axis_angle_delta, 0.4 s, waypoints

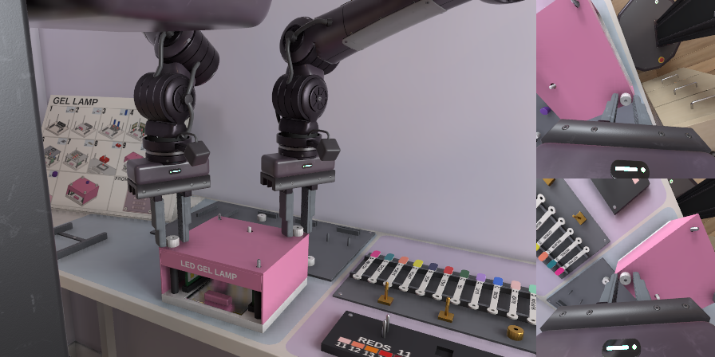R 365 23 103, 0 0 -100, -93 37 0, 26. L 208 144 105, 0 1 -100, -95 31 0, 26. Base. Camera -205 -376 375, 75 61 -27, 63 -78 1

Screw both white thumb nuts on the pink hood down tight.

right position: 0.0 0.0 0.1; rotation: 0.00 0.00 1.00 54.2
left position: 0.0 0.0 -0.1; rotation: 0.01 0.00 1.00 54.3
base: 0.0 0.0 0.0
